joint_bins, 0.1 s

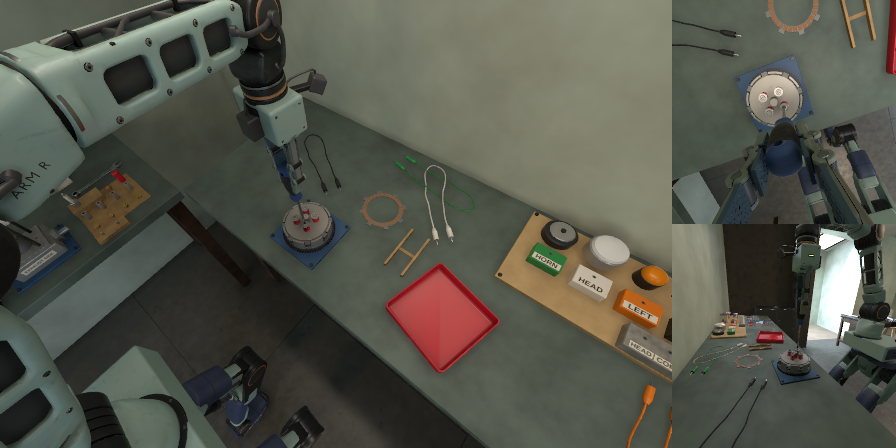R joints 3 21 20 80 -6 82 20, 521 98 253, -3 1 -100, -7 -100 0, 31. Torso joints 301. Base. Camera 316 -253 689, 35 41 -84, 66 -75 -9

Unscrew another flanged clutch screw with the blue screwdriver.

137 129 141 129 122 128 89 2 128 128 128 128
